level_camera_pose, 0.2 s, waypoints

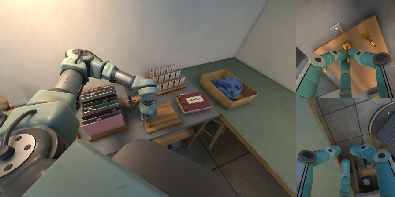R 583 383 -228, 0 100 0, -89 0 46, 22, tips 0 -19 147, 16 9 146, -16 9 146. L -3 563 356, 0 100 5, -32 -5 94, 1, tips 0 14 146, 5 -3 145, -5 -2 145. Base. Head 28 48. Camera 624, 0 75 66, 100 0 0
R646596193500600500411500546022t500500500i500500500m500500500 L499641339500600505468495594001t500500500i500500500m500500500 B500500500 E500500

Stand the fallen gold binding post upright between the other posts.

L498641339513599509467496594000t500498499i498502499m501502499
